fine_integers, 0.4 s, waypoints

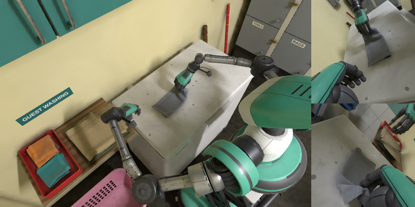R 557 -57 918, 13 4 -99, -10 99 3, 0, tips 16 47 122, 22 61 127, 3 57 126, -12 52 122, -28 54 109. L 522 317 999, 1 -6 -100, -39 92 -6, 55, tips 15 -12 124, 21 -81 126, 4 -82 125, -13 -82 122, -28 -84 109. Base. Camera 11 512 1906, 47 -31 -83, -60 -80 -4
55743,-5713,91763,-1532,30054,527,0,1580,4725,12171,2235,6124,12656,342,5748,12580,-1248,5232,12188,-2784,5439,10916,52214,31693,99887,-6268,30737,-893,5476,1534,-1163,12423,2129,-8126,12560,354,-8154,12531,-1289,-8189,12188,-2774,-8430,10946,0,0,0

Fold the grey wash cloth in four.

55524,-3070,94479,-1407,30012,-849,0,1753,5903,11657,2047,4727,12203,444,5083,12300,-1248,5143,12189,-2703,5362,10915,52218,31676,99876,-6283,30729,-917,5512,1549,-1137,12422,2125,-8087,12561,358,-8091,12533,-1286,-8149,12190,-2757,-8383,10947,5,12,0
